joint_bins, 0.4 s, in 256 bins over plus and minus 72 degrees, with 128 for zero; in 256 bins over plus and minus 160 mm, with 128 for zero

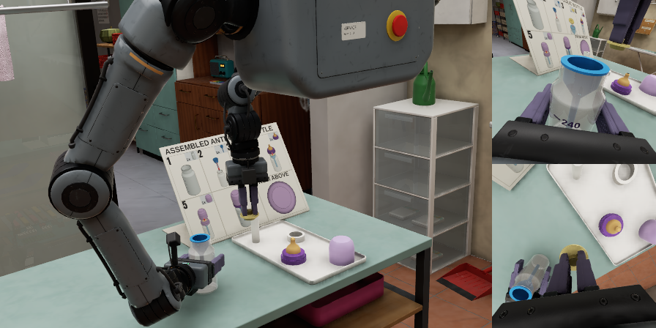R joints 73 18 -110 100 -68 -20 17, 362 -61 160, -1 0 -100, -44 -90 1, 14. L joints 29 30 -119 64 59 18 -119, 365 70 67, 57 -81 -14, -82 -58 0, 65. Torso joints 656. Base. Camera -696 661 654, 79 -54 -28, -58 -81 -6

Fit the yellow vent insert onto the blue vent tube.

130 101 129 111 124 135 140 22 128 128 128 127 128 128 128 150 129 128 128 128
